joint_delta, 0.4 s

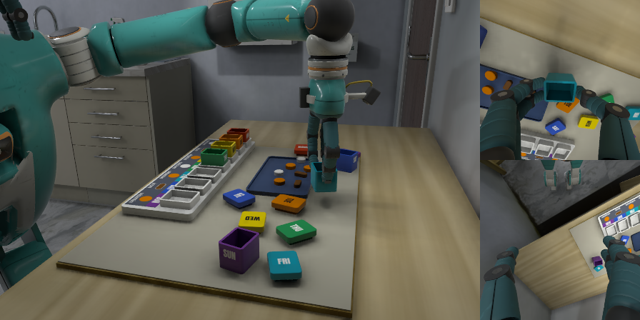R joints 153 54 -77 99 131 -101 -6, 371 -36 307, 0 0 -100, 0 100 0, 126, tips 0 -75 146, 12 74 147, -12 74 147. L joints 111 78 -80 74 -79 90 -26, 594 388 75, 1 0 -100, 68 -73 1, 41, tips 0 29 145, 12 -29 146, -12 -29 147. Torso joints 384. Base. Camera 923 -162 310, -65 69 -33, 73 68 -3

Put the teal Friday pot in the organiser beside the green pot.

L505624514764526493947485t500482495i500513496m500515497 B500500500
